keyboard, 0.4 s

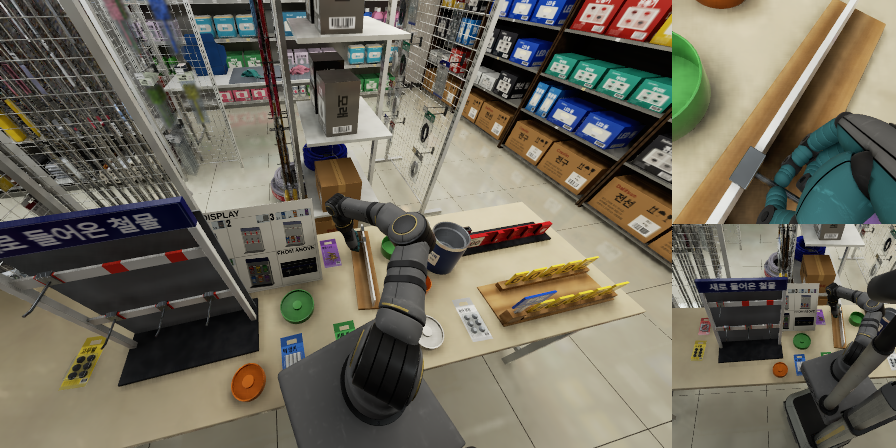R 86 726 577, 35 80 49, 6 50 -86, 0, tips 15 30 91, 16 44 92, 6 36 62. Base. Camera 764, 0 73 68, 100 0 0

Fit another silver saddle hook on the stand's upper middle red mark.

> r15 thumb 0 2 -1 index 0 -1 0 middle 0 -1 -4
